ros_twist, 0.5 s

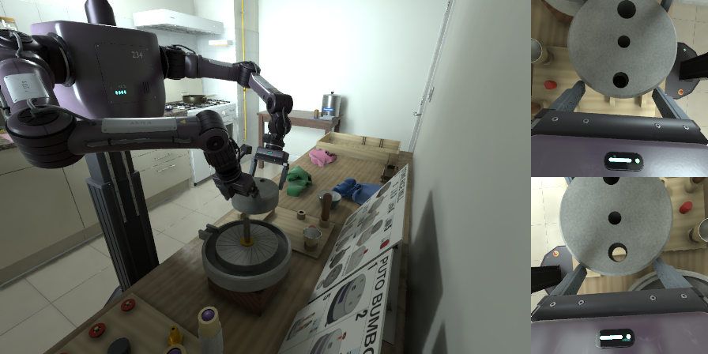R 506 53 153, -1 44 -90, 100 0 -1, 110. L 505 196 158, -1 -45 -89, -100 -1 1, 110. Base. Camera 887 -483 537, -45 79 -42, 87 49 1

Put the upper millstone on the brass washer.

right_twist: {linear: {x: 0.069, y: -0.128, z: 0.123}, angular: {x: 0.00, y: 0.00, z: 0.00}}
right_gripper: {position: 0.110}
left_twist: {linear: {x: 0.070, y: -0.127, z: 0.122}, angular: {x: 0.00, y: 0.00, z: 0.00}}
left_gripper: {position: 0.109}
cmd_vel: {linear: {x: 0.000, y: 0.000}, angular: {z: 0.000}}
